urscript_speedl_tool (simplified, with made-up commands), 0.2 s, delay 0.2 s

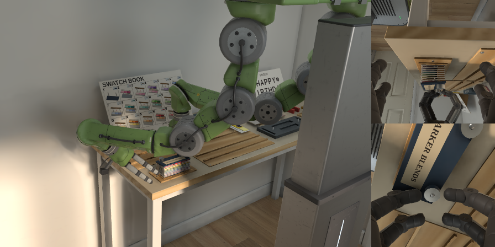R 10 661 1275, 3 100 6, -91 0 42, 26, tips 18 -21 130, 18 21 131, -18 19 130, -18 -19 130. L -128 652 1135, 57 70 43, -60 0 80, 126, tips 18 72 147, 18 -72 147, -18 -71 147, -18 71 147. Base. Camera 711, 2 39 92, 100 -4 0

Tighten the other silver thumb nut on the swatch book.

right: speedl(in_tool([-0.004, 0.011, -0.041, -0.04, 0.00, -0.61]), a=5)
right: rq_move(206)
right: set_thumb([0.000, 0.000, 0.000])
right: set_index([0.000, 0.000, 0.000])
right: set_middle([0.000, 0.000, 0.000])
right: set_ring([0.000, 0.000, 0.000])
left: speedl(in_tool([0.000, 0.000, 0.000, 0.00, 0.00, 0.00]), a=5)
left: rq_move(0)
left: set_thumb([0.000, 0.000, 0.000])
left: set_index([0.000, 0.000, 0.000])
left: set_middle([0.000, 0.000, 0.000])
left: set_ring([0.000, 0.000, 0.000])
set_base([0.000, 0.000, 0.00])
